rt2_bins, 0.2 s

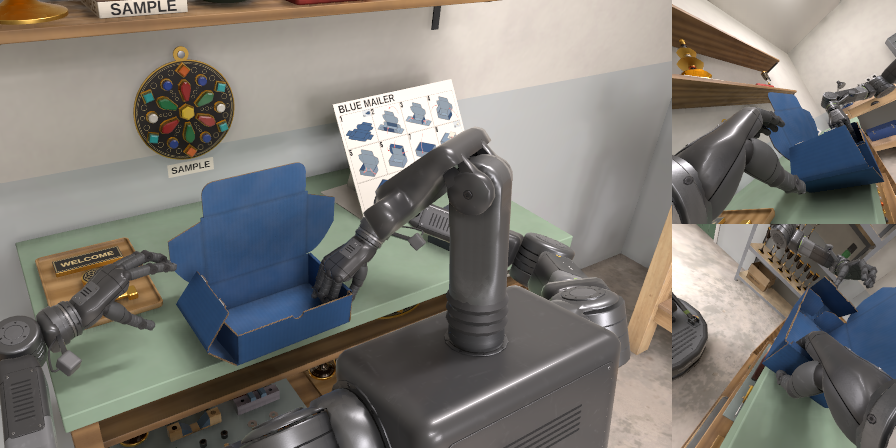R 506 -117 818, -1 9 -100, -9 99 9, 3, tips 16 45 121, 19 63 124, 4 63 124, -12 62 120, -28 87 110. L 555 228 934, 16 -84 -51, -22 48 -85, 92, tips 15 7 124, 21 -100 125, 3 -100 125, -13 -100 122, -28 -97 106. Base. Camera -299 414 1569, 73 -46 -51, -52 -86 4

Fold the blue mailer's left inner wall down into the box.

0 128 128 128 128 128 128 255 128 128 128 128 128 128 128 128 128 128 128 128 128 128 128 119 118 116 129 115 110 11 128 128 128 128 128 128 128 128 128 128 128 128 128 128 128 128 128 128
